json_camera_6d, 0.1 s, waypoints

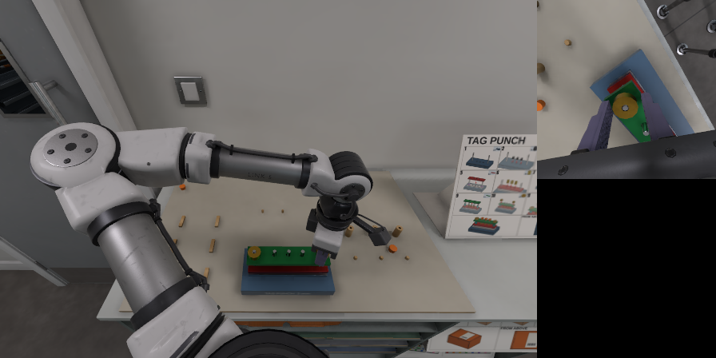R 122 164 502, 0 75 66, -39 61 -69, 38. Base. Head 0 42. Camera 1454, 0 -74 -67
{"arm": {"position": [0.122, 0.164, 0.502], "rotation": [0.923, 0.259, -0.286, -0.385, 0.612, -0.691], "gripper": 0.038}, "base": [0.000, 0.000, 0.000], "head": [-0.001, 0.734]}

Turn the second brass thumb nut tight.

{"arm": {"position": [0.122, 0.164, 0.502], "rotation": [0.788, 0.407, -0.462, -0.616, 0.525, -0.588], "gripper": 0.002}, "base": [0.000, 0.000, 0.000], "head": [-0.003, 0.748]}
